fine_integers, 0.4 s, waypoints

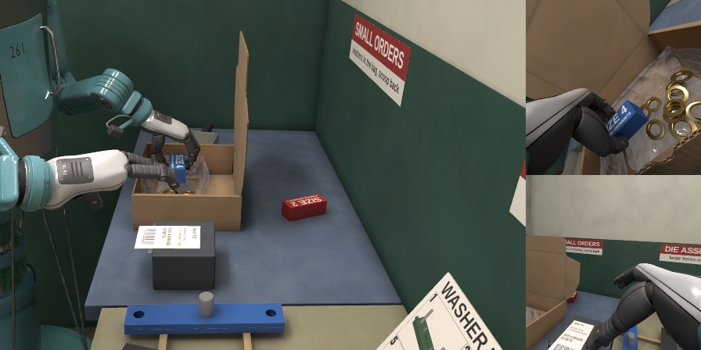R 384 -295 212, 32 68 -66, 91 -2 42, 96, tips 15 -12 123, 21 106 124, 4 106 125. L 387 135 59, 13 18 -98, -98 -15 -16, 30, tips 16 -23 124, 21 -68 125, 4 -69 125. Base. Camera 540 -966 561, 3 90 -42, 100 -1 7
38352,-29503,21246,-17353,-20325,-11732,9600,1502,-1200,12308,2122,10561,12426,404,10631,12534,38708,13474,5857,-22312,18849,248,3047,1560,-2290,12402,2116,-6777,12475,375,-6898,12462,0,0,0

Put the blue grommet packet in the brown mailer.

38341,-29516,21243,-17350,-20328,-11737,9600,1500,-1198,12309,2123,10560,12426,403,10630,12534,38640,13536,3554,-22315,18853,251,3192,1559,-2161,12414,2103,-6887,12485,392,-7010,12478,-11,-11,2
